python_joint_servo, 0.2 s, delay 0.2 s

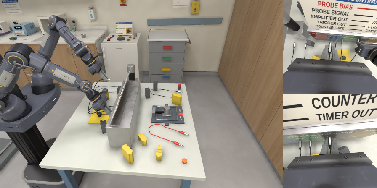R joints -19 52 -12 85 -46 21 48, 651 -113 925, 54 -1 -84, -1 -100 0, 10. L joints -8 35 20 92 -62 46 58, 589 77 1060, 55 -1 -84, -1 -100 0, 11. Torso joints 543. Base. Camera 930 -842 1574, -10 82 -57, 100 9 -4
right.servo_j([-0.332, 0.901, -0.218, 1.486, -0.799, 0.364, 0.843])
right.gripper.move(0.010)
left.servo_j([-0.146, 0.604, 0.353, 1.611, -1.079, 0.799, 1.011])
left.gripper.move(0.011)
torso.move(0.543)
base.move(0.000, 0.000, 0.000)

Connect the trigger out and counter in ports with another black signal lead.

right.servo_j([-0.337, 0.905, -0.230, 1.482, -0.803, 0.351, 0.851])
right.gripper.move(0.000)
left.servo_j([-0.145, 0.608, 0.353, 1.606, -1.078, 0.799, 1.008])
left.gripper.move(0.000)
